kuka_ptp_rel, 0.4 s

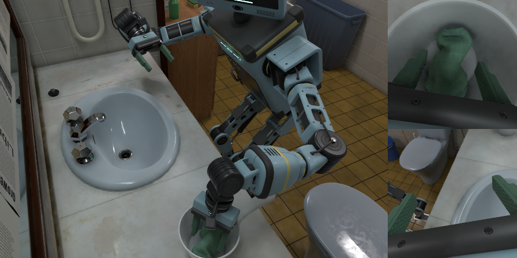R joints 99 23 -39 98 -67 88 -47, 464 -20 1053, -32 80 -51, 89 44 13, 110. L joints 99 71 -58 82 -111 85 41, 564 585 876, 27 18 -95, 55 -83 0, 70. Torso joints 335. Camera 760 892 1631, -31 -65 -69, -91 42 1

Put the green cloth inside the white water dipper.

L: PTP_REL {A1 3.88, A2 -0.74, A3 1.59, A4 -0.62, A5 -0.08, A6 5.17, A7 -1.28}
